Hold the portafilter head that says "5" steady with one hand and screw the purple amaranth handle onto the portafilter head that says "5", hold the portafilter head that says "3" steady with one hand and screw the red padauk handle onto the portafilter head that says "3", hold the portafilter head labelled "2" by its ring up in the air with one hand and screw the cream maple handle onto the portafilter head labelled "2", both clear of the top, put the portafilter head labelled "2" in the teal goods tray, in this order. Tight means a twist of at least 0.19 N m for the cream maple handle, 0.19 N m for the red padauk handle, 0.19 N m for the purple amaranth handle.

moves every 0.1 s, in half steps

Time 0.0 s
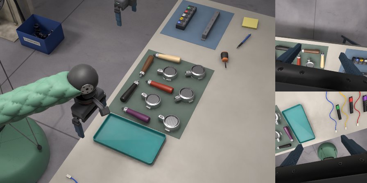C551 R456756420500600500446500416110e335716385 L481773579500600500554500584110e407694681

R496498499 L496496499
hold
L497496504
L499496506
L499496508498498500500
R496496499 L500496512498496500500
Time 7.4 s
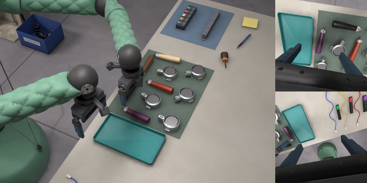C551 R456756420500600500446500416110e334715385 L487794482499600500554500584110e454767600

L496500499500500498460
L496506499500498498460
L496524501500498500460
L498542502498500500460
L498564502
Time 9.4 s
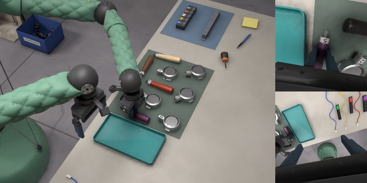C551 R456756420500600500446500416110e334715385 L487828482501600500554500584025e451782603

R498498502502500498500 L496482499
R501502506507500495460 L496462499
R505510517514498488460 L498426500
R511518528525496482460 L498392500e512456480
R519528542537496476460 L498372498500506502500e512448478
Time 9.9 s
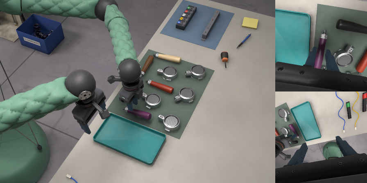C551 R459759425510598515448518416072e333721382 L487809482501600499555500584021e453775603

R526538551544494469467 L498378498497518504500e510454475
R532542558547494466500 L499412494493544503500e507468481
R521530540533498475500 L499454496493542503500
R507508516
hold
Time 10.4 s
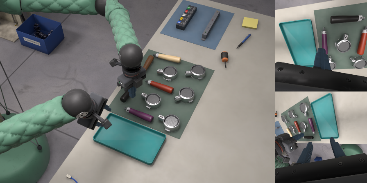C551 R465767435527588540457548424050e329739377 L487794481498600496573505568000e454767602

hold
hold
R496498497
R496498499 L498498500500498500540
L502496500502486498540
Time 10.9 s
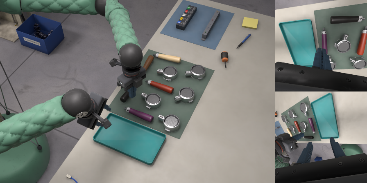C551 R464767435527587540457548424050e329739377 L487795481498600496572505570012e454767602

L506496503504472499540
L510500504506462499532
R496496499 L510510504507462497500
L506532503505476497500
L500560500
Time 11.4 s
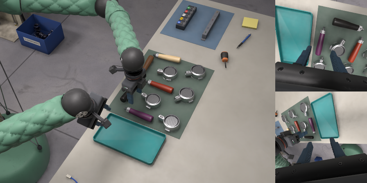C551 R464767435527587540457548424050e329739377 L490800482500600500550500587055e454769601

L498590500e493542491
L498604500e491548492
L496602501e492548490
L496582499500500500500e492540488
L496548499
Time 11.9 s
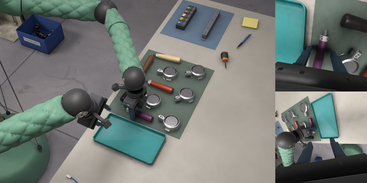C551 R464767435527587540457548424050e329739377 L490826482500600501550500587055e452779602

L496522499500500500460
L498504500500500500460
L498498500500500500460
L498496500500500500470
hold
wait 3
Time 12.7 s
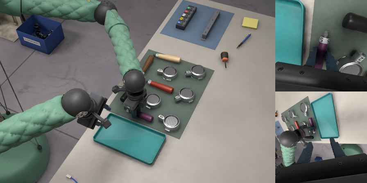C551 R464767435527587540457548424050e329739377 L490828482500600501550500587025e452781602

L496482499
R498496500503500496500 L496462499
R498494502509500493500 L498426500
R497496504514498490500 L498392500500502500500
R499496506519498485500 L496372499498508500500e512448480
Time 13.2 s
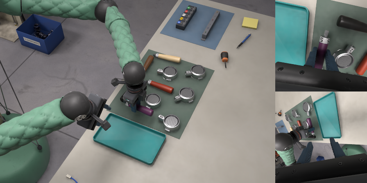C551 R465767436530584546459555427050e327742375 L490813482500600500551500586025e453775602

R502498511523498482500 L494378497498518502500e510450477
R509506520528496479500 L497404493493542503500e508462479
R516516527528496477500 L498440489487568504500
R520524534528498479500 L498472487483586505500
R521530542528498479500 L496486487479600502500
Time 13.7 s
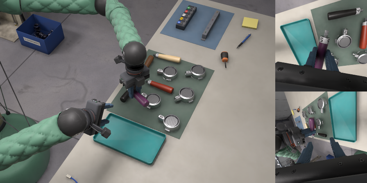C551 R468769441542566563472575440050e325760374 L490793480496600494580507559025e454767601

R521532544528496477500 L494496487476604498500
R521530544526498476500 L494496487472602495500e496518497
R517528540523500482500 L494496487473596493500e497516495
R514524535519500485500 L494494487473588491500e498516489
R510516522514500488500 L493496491479562492500
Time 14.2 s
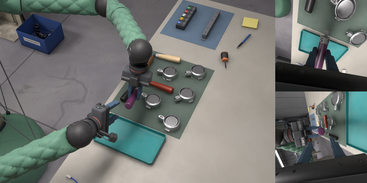C551 R474778452550540577488591460050e326782379 L489792477486597478594507468025e454770604

R504506511 L495496493489536494500
R499500506 L496496497494516497500
R498496502500500498500
hold
hold
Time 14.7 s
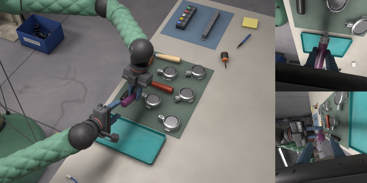C551 R475780454552534578492593464050e326785380 L489792476483595474584500446025e453771604

hold
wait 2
R494494499
L496494497
R494494499
L496496499
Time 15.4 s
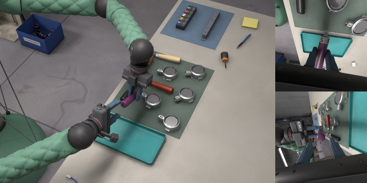C551 R475780454552534578492593464050e326785380 L489792475483595474584500446025e453771604

hold
hold
R501498504500498500500
R508502514
R522512534
R534520551500500502500e552510540
